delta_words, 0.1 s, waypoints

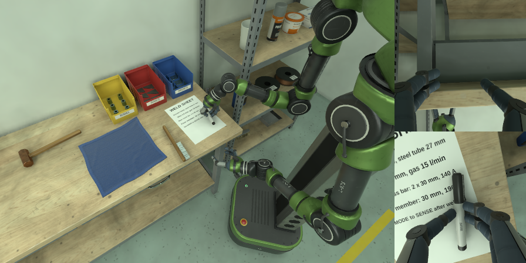R 63 858 793, -7 98 16, 93 0 38, 10, tips 0 -15 145, 12 12 147, -12 13 147. L 117 936 583, -54 38 75, -83 -13 -54, 70, tips 0 44 145, 12 -43 146, -12 -43 146. Camera 1781, 0 79 62, 100 0 0

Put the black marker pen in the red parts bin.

R up 47 tipaway 0 close 10t500511496i500491497m500491497 L right 1 away 1 tipaway 0 open 1t500500500i500500500m500500500
